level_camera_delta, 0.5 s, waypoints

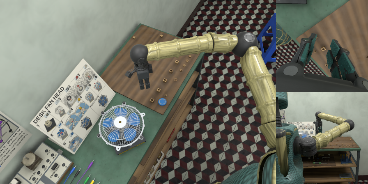R -76 1020 674, 0 100 1, -15 -1 99, 37. Base. Camera 1201, -9 85 52, 99 11 0

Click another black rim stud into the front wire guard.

R629545644499517500500
